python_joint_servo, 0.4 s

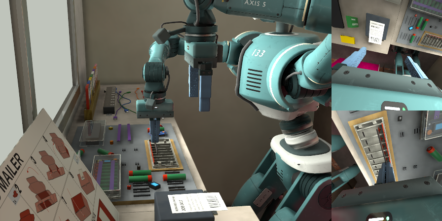R joints 98 10 -102 92 -82 80 -10, 426 26 70, 0 0 -100, 100 1 0, 1. L joints -6 120 25 105 123 -97 26, 360 381 285, 0 0 -100, 0 -100 0, 110. Torso joints 362. Base. Camera 517 1170 485, -10 -96 -27, -99 11 0
right.servo_j([1.717, 0.170, -1.772, 1.599, -1.434, 1.394, -0.174])
right.gripper.move(0.001)
left.servo_j([-0.111, 2.089, 0.435, 1.837, 2.152, -1.696, 0.450])
left.gripper.move(0.110)
torso.move(0.362)
base.move(0.000, 0.000, 0.000)

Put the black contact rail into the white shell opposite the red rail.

right.servo_j([1.723, 0.149, -1.789, 1.766, -1.459, 1.353, 0.016])
right.gripper.move(0.000)
left.servo_j([-0.111, 2.091, 0.437, 1.834, 2.153, -1.697, 0.449])
torso.move(0.361)
